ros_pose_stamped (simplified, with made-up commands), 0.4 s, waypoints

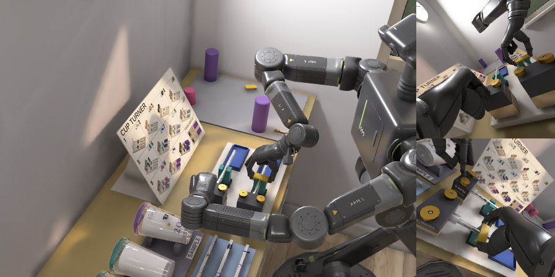R 365 -48 899, 0 2 -100, 91 -41 -1, 43, tips 15 17 124, 24 75 125, 6 75 125, -10 43 56, -22 42 51. L 536 36 917, -16 -53 -84, 18 82 -55, 0, tips 21 -44 80, 17 -51 125, 6 -43 75, -10 -40 67, -22 -39 60. Base. Camera 669 1136 2029, -8 -77 -63, -100 6 6
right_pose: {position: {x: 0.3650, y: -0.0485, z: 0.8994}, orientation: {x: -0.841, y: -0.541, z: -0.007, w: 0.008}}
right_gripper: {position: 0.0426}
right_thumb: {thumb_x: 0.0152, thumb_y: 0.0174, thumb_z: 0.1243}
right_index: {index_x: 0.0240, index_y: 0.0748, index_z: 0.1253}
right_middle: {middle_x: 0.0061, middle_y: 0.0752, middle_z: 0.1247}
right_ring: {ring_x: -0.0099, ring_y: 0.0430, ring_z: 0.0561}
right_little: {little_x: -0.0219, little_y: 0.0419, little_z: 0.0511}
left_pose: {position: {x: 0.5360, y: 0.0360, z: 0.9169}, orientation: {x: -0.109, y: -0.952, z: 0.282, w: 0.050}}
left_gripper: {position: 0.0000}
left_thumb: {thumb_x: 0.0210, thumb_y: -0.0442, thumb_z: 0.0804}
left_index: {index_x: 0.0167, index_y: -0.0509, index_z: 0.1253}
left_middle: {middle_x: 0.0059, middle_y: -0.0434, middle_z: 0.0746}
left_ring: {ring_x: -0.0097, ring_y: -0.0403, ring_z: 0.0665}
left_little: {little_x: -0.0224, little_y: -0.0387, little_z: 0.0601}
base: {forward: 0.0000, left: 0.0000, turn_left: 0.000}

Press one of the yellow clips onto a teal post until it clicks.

right_pose: {position: {x: 0.3644, y: -0.0488, z: 0.8848}, orientation: {x: -0.841, y: -0.541, z: -0.004, w: 0.009}}
right_gripper: {position: 0.0277}
right_thumb: {thumb_x: 0.0193, thumb_y: 0.0594, thumb_z: 0.1094}
right_index: {index_x: 0.0218, index_y: 0.0537, index_z: 0.1199}
right_middle: {middle_x: 0.0055, middle_y: 0.0561, middle_z: 0.1186}
right_ring: {ring_x: -0.0100, ring_y: 0.0426, ring_z: 0.0556}
right_little: {little_x: -0.0214, little_y: 0.0414, little_z: 0.0513}
left_pose: {position: {x: 0.5338, y: 0.0360, z: 0.9025}, orientation: {x: -0.108, y: -0.955, z: 0.273, w: 0.054}}
left_thumb: {thumb_x: 0.0211, thumb_y: -0.0444, thumb_z: 0.0799}
left_index: {index_x: 0.0167, index_y: -0.0489, index_z: 0.1243}
left_middle: {middle_x: 0.0062, middle_y: -0.0434, middle_z: 0.0754}
left_ring: {ring_x: -0.0096, ring_y: -0.0401, ring_z: 0.0671}
left_little: {little_x: -0.0228, little_y: -0.0386, little_z: 0.0608}
